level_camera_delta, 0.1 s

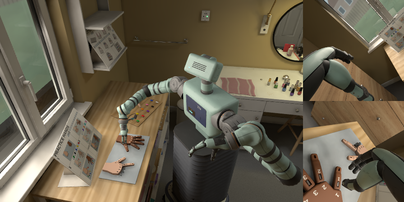R -203 1072 1072, -1 100 -1, -5 -1 -100, 24, tips 12 21 104, 17 58 105, 3 58 105. L 175 680 587, -42 91 -2, 91 42 4, 81, tips 13 10 103, 18 -89 104, 3 -90 105. Base. Camera 1930, -2 58 82, 100 3 0

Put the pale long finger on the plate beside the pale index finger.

R493500552501508499499t500500500i500500500m500500500 L500500500500500500500t500500500i500500500 B500500500
